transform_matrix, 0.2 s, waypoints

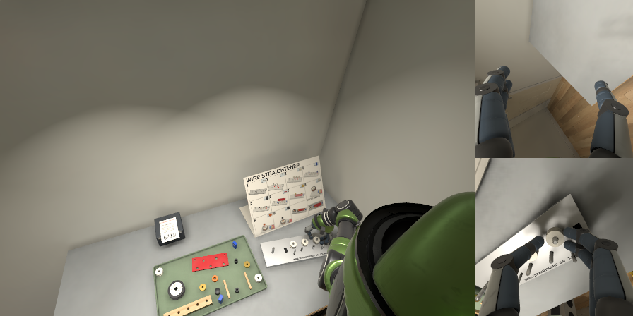R 396 -638 843, 0 0 -100, -76 -64 0, 30, tips 0 -24 146, 12 23 147, -12 23 147. L 401 276 1037, 73 13 -67, -66 -12 -74, 126, tips 0 75 145, 12 -74 147, -12 -74 147. Base. Camera 106 -46 1771, 67 -39 -63, -51 -86 0
right matrix: 0.645 -0.764 0.000 0.396 -0.764 -0.645 -0.001 -0.638 0.001 0.000 -1.000 0.843; gripper: 0.030; thumb: 0.000 -0.024 0.146; index: 0.012 0.023 0.147; middle: -0.012 0.023 0.147
left matrix: 0.170 -0.662 0.730 0.401 -0.985 -0.115 0.125 0.276 0.001 -0.741 -0.672 1.037; gripper: 0.126; thumb: 0.000 0.075 0.145; index: 0.012 -0.074 0.147; middle: -0.012 -0.074 0.147
base: 0.000 0.000 0.000

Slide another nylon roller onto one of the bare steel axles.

right matrix: 0.650 -0.760 -0.001 0.396 -0.760 -0.650 0.003 -0.638 -0.003 -0.002 -1.000 0.877; gripper: 0.032; thumb: 0.000 -0.026 0.146; index: 0.012 0.025 0.147; middle: -0.012 0.025 0.147
left matrix: 0.170 -0.662 0.730 0.401 -0.985 -0.116 0.125 0.277 0.002 -0.741 -0.672 1.037
